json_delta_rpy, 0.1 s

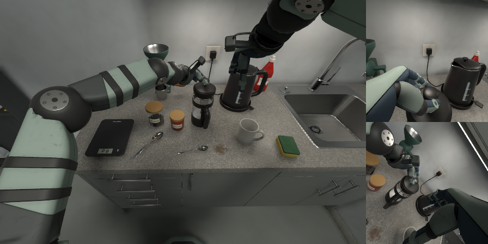R 506 -159 348, 0 0 -100, 100 0 0, 81, tips 13 -10 103, 18 89 104, 3 90 105, -11 90 102. L 676 -103 243, 13 -78 -61, -99 -15 -2, 15, tips 12 -20 104, 12 -57 105, 5 -38 53, -8 -36 47. Camera 136 -2 562, 69 -1 -72, -1 -100 0

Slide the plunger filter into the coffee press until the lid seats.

{"left": {"position": {"x": -0.2, "y": 0.5, "z": -1.6}, "grip": 0.00}}
